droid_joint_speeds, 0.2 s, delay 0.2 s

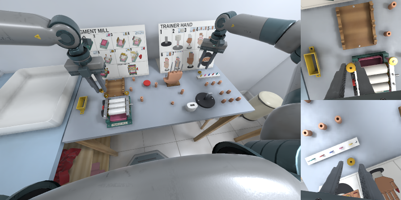R joints 102 58 -106 82 -83 85 -126, 645 -488 61, 0 0 -100, 52 85 0, 40. L joints 115 39 -110 121 -76 77 76, 504 168 112, 1 0 -100, -3 -100 0, 23. Torso joints 605. Camera 126 -15 499, 56 -11 -82, -19 -98 0

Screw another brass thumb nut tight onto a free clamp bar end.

[0.00, 0.00, 0.00, 0.00, 0.00, 0.00, 0.00, 0.68, 0.15, -0.48, 0.07, 0.33, 0.07, -0.30, 1.93, 1.00, 0.000]
